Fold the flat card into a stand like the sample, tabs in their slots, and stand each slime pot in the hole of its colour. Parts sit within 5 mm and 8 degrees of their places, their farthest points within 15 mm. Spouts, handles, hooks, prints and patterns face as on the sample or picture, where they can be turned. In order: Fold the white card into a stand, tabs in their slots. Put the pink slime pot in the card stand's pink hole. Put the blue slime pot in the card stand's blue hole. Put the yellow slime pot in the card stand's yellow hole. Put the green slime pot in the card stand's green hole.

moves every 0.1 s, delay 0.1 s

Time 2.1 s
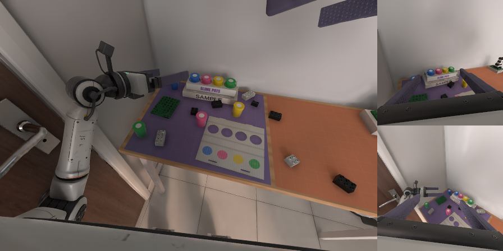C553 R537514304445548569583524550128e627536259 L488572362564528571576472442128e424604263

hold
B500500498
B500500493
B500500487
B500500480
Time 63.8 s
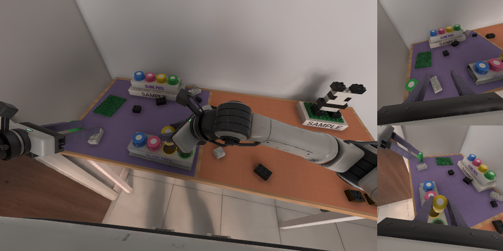C552 R484600317443571542559500580045e594573277 L411603329522562575596500472068e398597212

R499508493 L464506504500483500500
L464506504500482500500e513508502
L465506503500483500500e514509503
R500500500 L470505502500485500500
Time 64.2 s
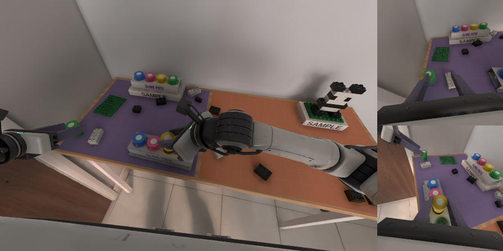C553 R484602315442571541558500581045e594574276 L396606330502562579600500497068e404601212

L476504502500489500500
L487503501500494501500
L496501500
hold
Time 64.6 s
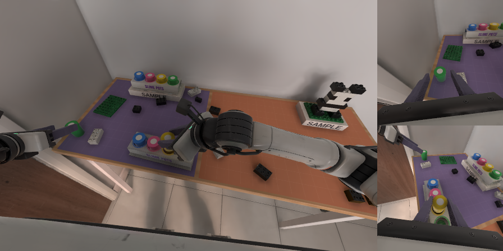C553 R484602315442571541558500581045e594574276 L389607331494562578600500508068e405602213

hold
R500507500 L500503504
R499514500 L499507510
R500518500 L498512515
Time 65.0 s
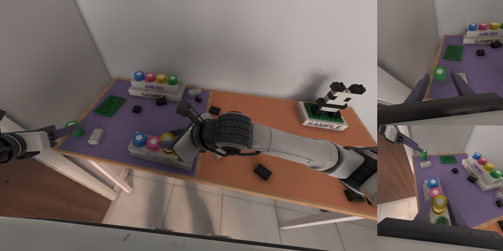C552 R483605315442571541558500581045e594576275 L389608333494562578600500508068e405602215

R500519500 L498514516
R500518500e502504496 L499511514
R500515500e502503497 L499508511
R501509500 L500505506
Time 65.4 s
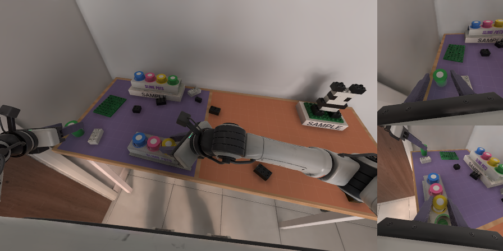C553 R483613315442571541558500581045e595578273 L388613339494562578600500508068e405603219

L500502502
hold
hold
R499501500499499500523 L500500500500500500472
hold
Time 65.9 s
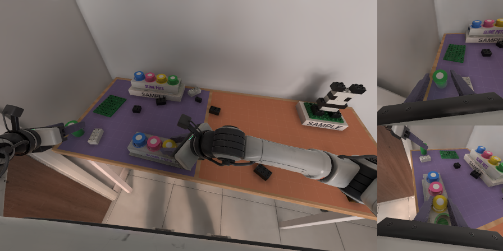C552 R483613315442571541558500582045e595578272 L388614340494562578600500508068e406603220

R500501500500500500500
hold
hold
hold
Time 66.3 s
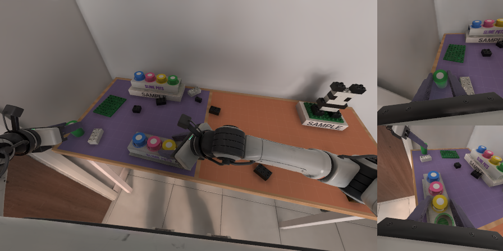C553 R483614315442571541558500582068e595578272 L388614340494562578600500508045e406603220

R500499500 L500498500
R501496499 L501491500500502500494
R503492498 L503482500501505500500
R505487497 L514476497501510500500
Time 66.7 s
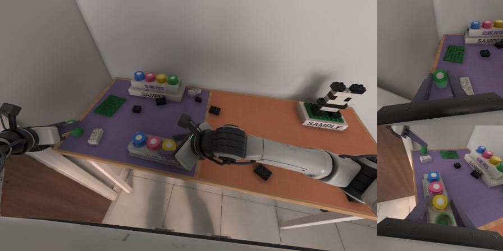C553 R484612315442571541558500582068e596578272 L389610340496562579600500504045e403602220

R507484496 L527475495500515500500
R512481496 L538480493500517500500
R516479497 L545485491500518499500
R521482500 L548488490500518499500
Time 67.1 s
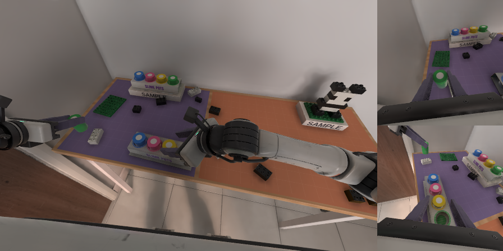C553 R489604313442571541558500582068e600574272 L404601336515561577598500480045e397598220

R525485503 L548488490500518500500
R528487505 L549489490500519500500
R528489506 L548489489500519500500
R528489507 L547489489500518500500e494497512
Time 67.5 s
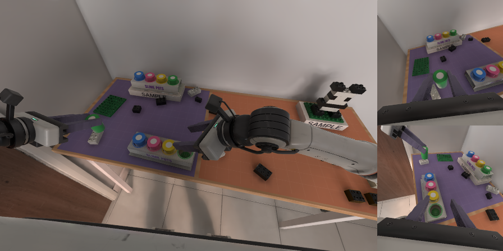C553 R501598315442571541558500582068e610568268 L425596332536562570589501454045e393596222

R528489506 L547491489500518499500
R528490506 L547492489500518499500
R526490506 L546494488500518500500
R523491505 L546495488500518500500
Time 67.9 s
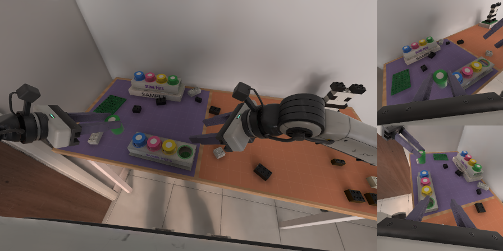C553 R513593317442571541558500582068e619562261 L446593326553562558574500432045e391594229

R519492504 L546495488500518499500
R514495503 L545496489500518499500e501499526
R509497502 L544497489500518500500e504501528
R505499501 L544499488500518500500e506501529
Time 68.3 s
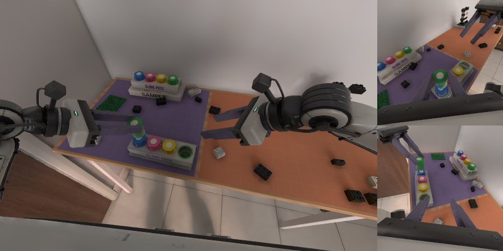C553 R519591318442571541558500582068e623559257 L466591321567562541552500415045e391594240

L544500487500518500500e509501529
R500500500 L544500487500518499500e513502530
L543500487500518499500e517503530
L543500488500518500500e521503531
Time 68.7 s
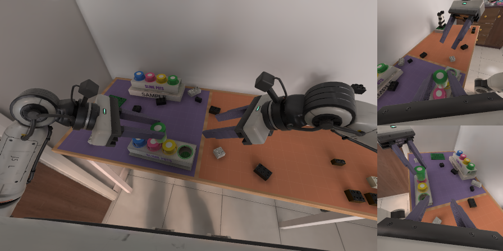C553 R520590319442571541558500582068e624559257 L485592315576562521527500404045e396594253

L541502488500517500500e523503529
L534510489500516500500
L524519492500513499500
L512522495500508499500
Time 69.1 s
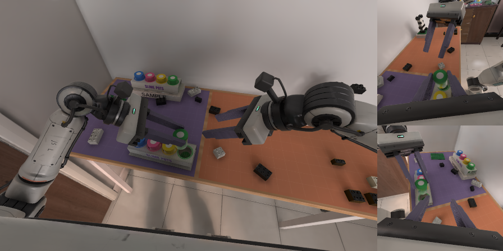C553 R520591319442571541558500582068e624559257 L500596311579562503503500400045e405596262

L503521498500504500500
L500512500500502500500
L500504500
hold
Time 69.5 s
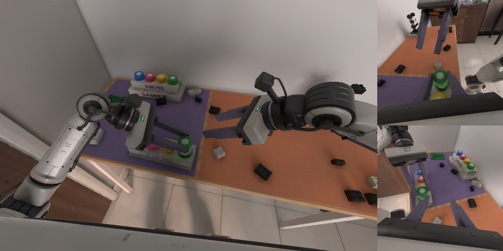C553 R520590319442571541558500582068e624559257 L501602310579561499499500400045e406597260

hold
L500506501
L500513501
L500518500
L499519500
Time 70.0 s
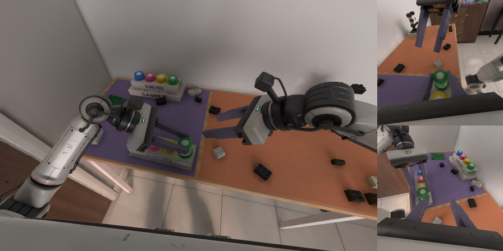C553 R520591319442571541558500582068e624559257 L501606310579561499499500400045e405598258

L499518500
L500515500
L500509500
hold
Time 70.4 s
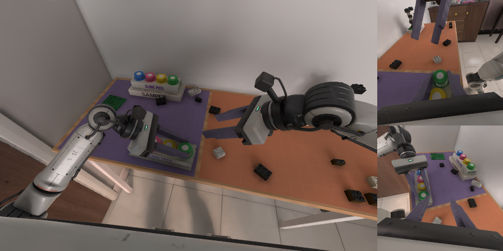C553 R520591319442571541558500582068e624559257 L501613310579561499499500400045e405599255

hold
L500500500500500500523
Le503502499
hold
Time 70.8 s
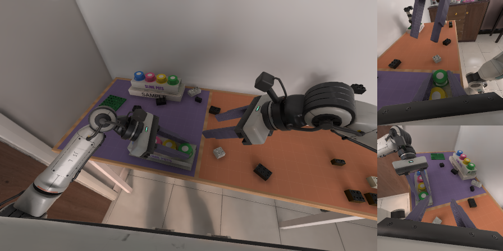C553 R520591319442571541558500582068e624559257 L501613310579561499499500400055e405599255

hold
L499499501
L496493500
L492486500
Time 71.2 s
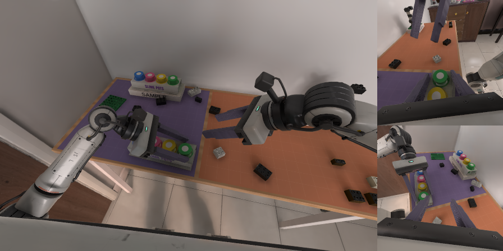C553 R520591319442571541558500582068e624559257 L500612310579561499499500400068e405599255

L485477501
L479469502
L474466504
L471466507
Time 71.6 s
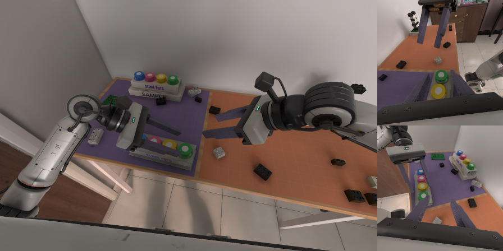C553 R520591319442571541558500582068e624559257 L492600311579562500499500400068e400594258

L470468508e488486509
L472471507
L479478505
L486485504
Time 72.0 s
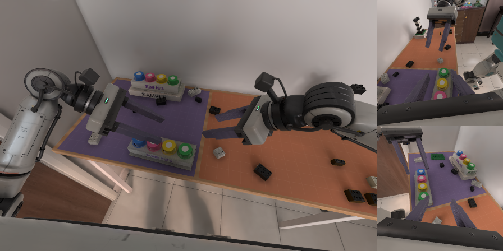C553 R520591319442571541558500582068e624559257 L480587314579561500499500400068e394589262

L493493503
L498498501
hold
hold
